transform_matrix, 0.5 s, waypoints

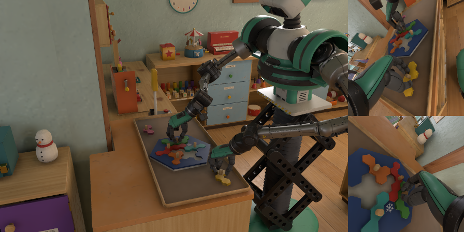R 496 -50 824, 0 -15 -99, 99 -13 2, 7, tips 15 35 124, 23 54 125, 6 58 126, -10 41 63, -21 39 57. L 398 207 816, 0 -2 -100, -59 80 -1, 27, tips 15 -26 125, 24 -68 126, 6 -68 126, -10 -41 65, -22 -39 59. Base. Camera 819 1051 1485, -24 -87 -43, -96 28 -2
right matrix: 0.131 0.991 0.005 0.496 0.980 -0.129 -0.149 -0.050 -0.147 0.024 -0.989 0.824; gripper: 0.007; thumb: 0.015 0.035 0.124; index: 0.023 0.054 0.125; middle: 0.006 0.058 0.126; ring: -0.010 0.041 0.063; little: -0.021 0.039 0.057
left matrix: -0.804 -0.595 0.001 0.398 -0.595 0.804 -0.017 0.207 0.010 -0.014 -1.000 0.816; gripper: 0.027; thumb: 0.015 -0.026 0.125; index: 0.024 -0.068 0.126; middle: 0.006 -0.068 0.126; ring: -0.010 -0.041 0.065; little: -0.022 -0.039 0.059
base: 0.000 0.000 0.000

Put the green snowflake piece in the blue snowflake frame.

right matrix: 0.131 0.991 0.004 0.496 0.980 -0.129 -0.149 -0.049 -0.147 0.024 -0.989 0.820; gripper: 0.004; thumb: 0.015 0.036 0.124; middle: 0.006 0.057 0.125; little: -0.021 0.040 0.057
left gripper: 0.018; thumb: 0.015 -0.032 0.125; index: 0.024 -0.063 0.126; middle: 0.006 -0.063 0.126; little: -0.021 -0.039 0.059
